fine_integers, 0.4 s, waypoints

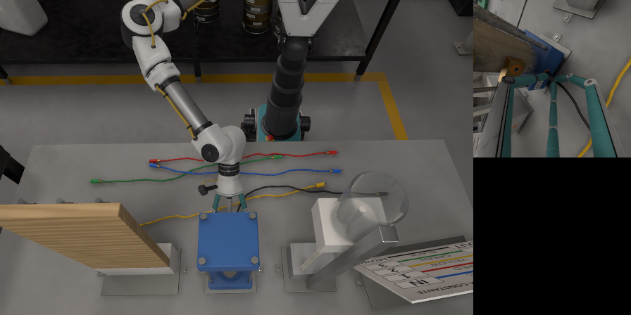R 729 -221 833, 65 4 -76, -76 -5 -65, 13, tips 0 -17 200, 7 8 199, -7 8 199. Base. Camera 981 -195 1738, -50 -2 -87, -4 100 0
72945,-22094,83329,-18603,17503,-6417,1313,0,-1667,19959,736,850,19915,-714,834,19916,0,0,0

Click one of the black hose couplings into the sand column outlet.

74278,-22135,83940,-18530,17440,-6498,0,0,-1657,19947,-765,-151,19315,742,-30,19349,7,-8,1
